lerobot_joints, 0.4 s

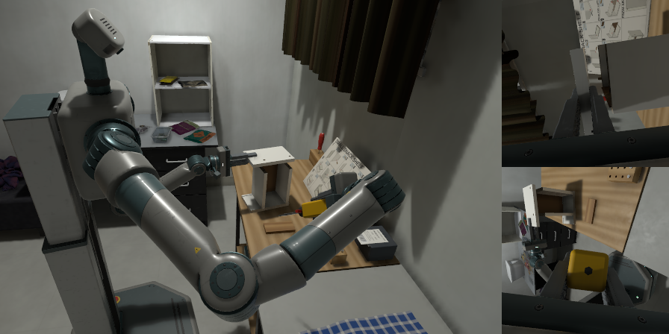R joints 56 65 -35 86 -61 98 -148, 569 -408 393, 0 72 -69, -15 -69 -71, 42. L joints -8 -5 -9 127 -16 -30 98, 613 168 253, 100 0 0, 0 0 -100, 16. Torso joints 757. Base. Camera 133 -974 909, 33 80 -50, 93 -36 4
{"right_j1.pos": 56.5, "right_j2.pos": 65.1, "right_j3.pos": -34.8, "right_j4.pos": 86.0, "right_j5.pos": -61.0, "right_j6.pos": 97.7, "right_j7.pos": -148.2, "right_grip.pos": 33, "left_j1.pos": -7.7, "left_j2.pos": -5.1, "left_j3.pos": -8.6, "left_j4.pos": 127.0, "left_j5.pos": -16.1, "left_j6.pos": -30.1, "left_j7.pos": 97.7, "left_grip.pos": 12, "t1.pos": 757.0, "forward.pos": 0.0, "left.pos": 0.0, "turn_left.pos": 0.0}

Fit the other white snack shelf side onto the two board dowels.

{"right_j1.pos": 56.5, "right_j2.pos": 65.2, "right_j3.pos": -34.8, "right_j4.pos": 86.0, "right_j5.pos": -60.9, "right_j6.pos": 97.8, "right_j7.pos": -148.2, "right_grip.pos": 25, "left_j1.pos": -9.0, "left_j2.pos": -6.0, "left_j3.pos": -7.8, "left_j4.pos": 124.6, "left_j5.pos": -16.7, "left_j6.pos": -25.9, "left_j7.pos": 97.9, "left_grip.pos": 0, "t1.pos": 757.3, "forward.pos": 0.0, "left.pos": 0.0, "turn_left.pos": 0.0}
